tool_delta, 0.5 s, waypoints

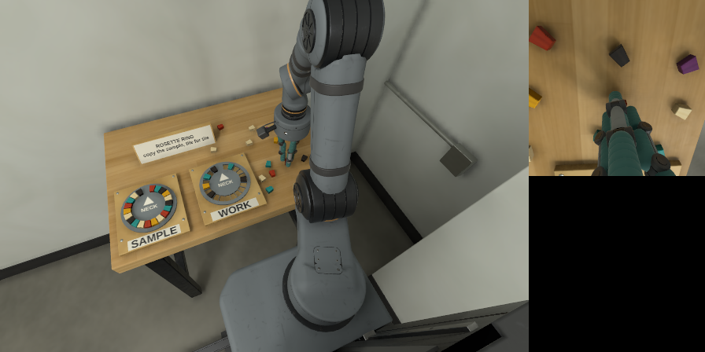R 75 650 507, 0 100 0, 92 0 -40, 17. Base. Head -22 56. Camera 681, 0 83 56, 100 0 0

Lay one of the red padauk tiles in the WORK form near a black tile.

R443468466493497454494 B500500500 E500499
